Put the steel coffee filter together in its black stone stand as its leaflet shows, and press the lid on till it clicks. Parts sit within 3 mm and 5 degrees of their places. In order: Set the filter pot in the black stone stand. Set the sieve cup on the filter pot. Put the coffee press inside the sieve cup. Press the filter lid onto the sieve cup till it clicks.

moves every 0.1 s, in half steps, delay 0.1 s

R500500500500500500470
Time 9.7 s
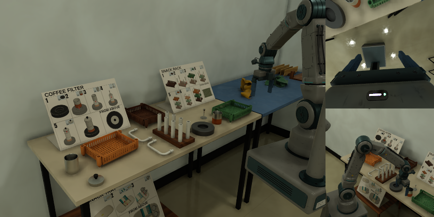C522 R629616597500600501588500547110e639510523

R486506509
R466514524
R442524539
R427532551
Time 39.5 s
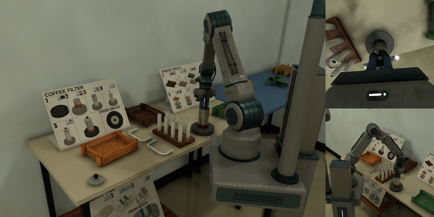C522 R555644603500600500588500548019e554523541

R497444497
R481432483503500501500
R464442464503500501500
R440458444503500501500
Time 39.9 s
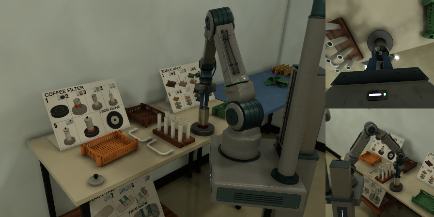C522 R553634601500600501588500548019e555517532

R426472428503500503523
R417488419505500502500
R417498419
R415506419503500501500
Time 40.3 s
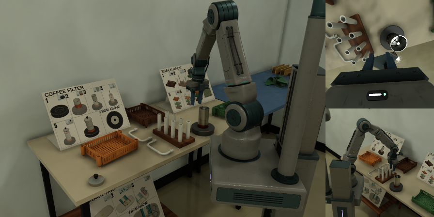C522 R538629586498600504588500547042e554512518

R416510421503500503500
R417516421505500502500
R417520421505500502500
R416522421
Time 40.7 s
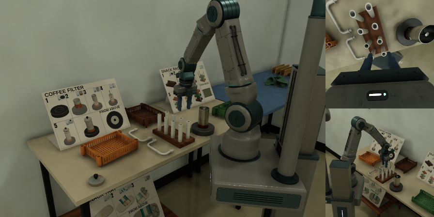C522 R521632570497600507588500547042e551510511

R417520421503500503500
R417516421503500503500
R417514419505500502500
R416514421
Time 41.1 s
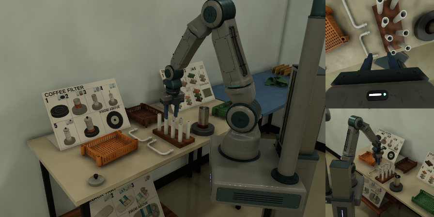C522 R504636554495599510588500547042e545511504

R416516421503500503500
R416516423503500503500
R417516421505500502500
R416516421505500502500
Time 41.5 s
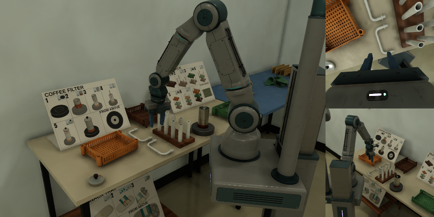C522 R487639538494599512588500547042e536514497

R417518421505498502500
R416516421503498503500
R416516421503500503500
R416516421503500503500
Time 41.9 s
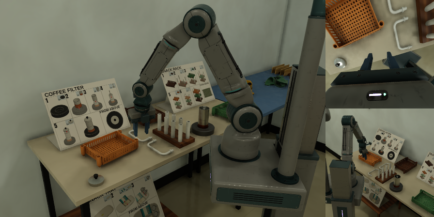C522 R470642521492598515588500547042e526519488

R417516421505500502500
R417518421505500502500
R416520421504500505500
R416524423503500503500
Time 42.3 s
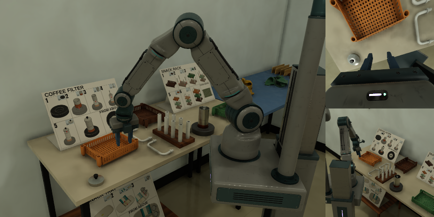C522 R453646505491598519588499547042e516526477

R419528424503500503500
R421536426503500503500
R428542432503500503500
R444550449
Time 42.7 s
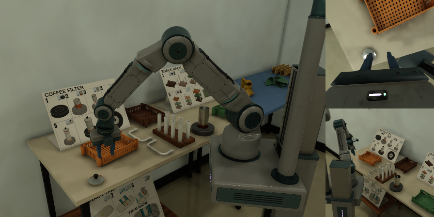C522 R436652489489597521588500547042e507538467

R463554466
R481550483
R494538494
R500522500
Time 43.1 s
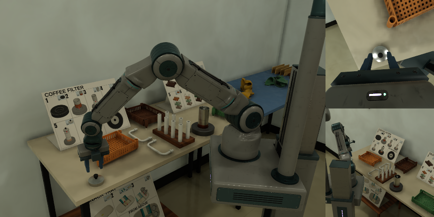C522 R430662483489597522588500547042e501547463

hold
hold
hold
R504512501
R506526500
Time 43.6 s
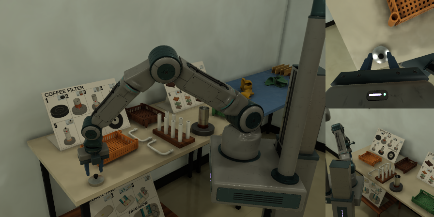C522 R430664483488597521588500547042e500547464

R506530500
R504522499
R502512499
hold
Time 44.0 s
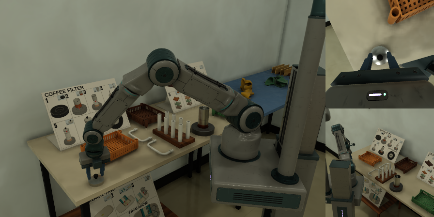C522 R431669483488597521588500547042e499550463

hold
hold
R500500500500498500466
hold
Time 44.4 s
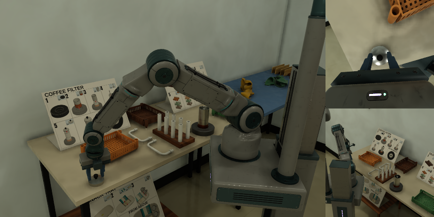C522 R431670483488597521588500547040e499550463

hold
hold
R501494502
R503468503
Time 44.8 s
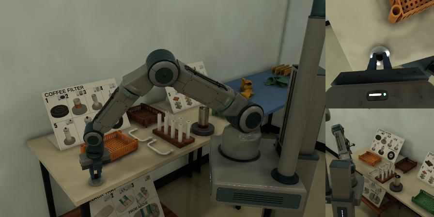C522 R431669483488597521588500548016e499550463

R507438508
R522416522
R541414539
R560422556
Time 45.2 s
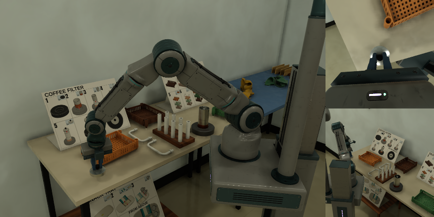C522 R435655487488597521588501548016e506539466

R570434567
R576448573
R577458575
R579464576
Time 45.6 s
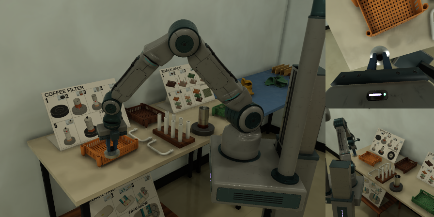C522 R450644501488597521588501548016e518525474

R580468578
R583472579
R583474579
R582472577
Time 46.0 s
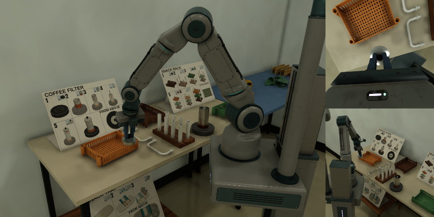C522 R466638517488597521588500548016e529517483

R580472578
R580470578
R580470578
R581470576
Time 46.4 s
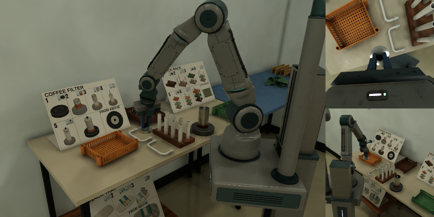C522 R483632533488597521588500548016e542511491

R582472577
R580474578
R580476578
R581474580
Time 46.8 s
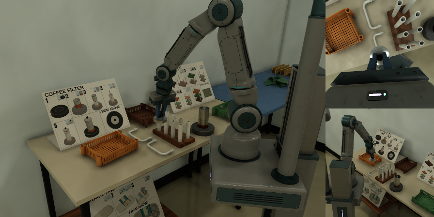C522 R499626549488597522588500548016e554507496

R583474579
R580470578
R577468577
R577468577500500500500
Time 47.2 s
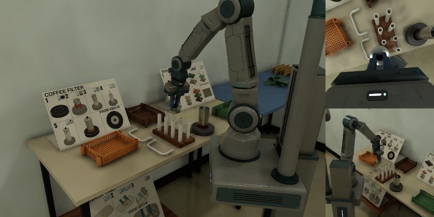C522 R516620565488597522588500548016e562506499

R580468578
R580470578
R581476580
R581484580
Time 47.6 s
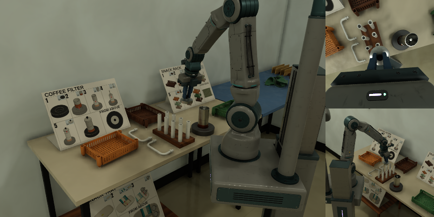C522 R532614581488597522588500548016e564506502

R581492582500500500500
R580502578
R577512575
R563524561
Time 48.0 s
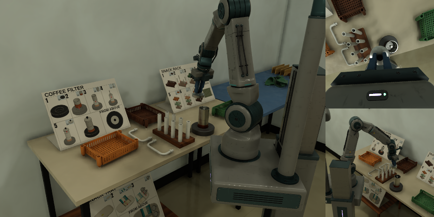C522 R548614597488597521588500548016e560509512

R547536545
R526538525
R510534509
R503520501
